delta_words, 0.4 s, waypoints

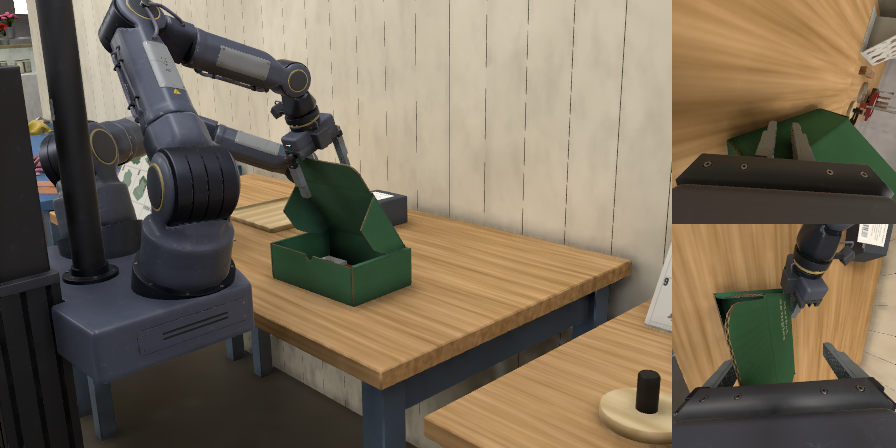R -35 309 1490, 27 93 25, 68 -37 63, 110. L 12 482 1580, 48 71 -52, 48 -71 -52, 20. Base. Camera 531, -1 27 96, 100 4 0

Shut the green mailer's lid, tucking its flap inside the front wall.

R left 5 down 30 near 5 tipaway 6 tipright 7 L up 1 near 1 cw 1 B500500500
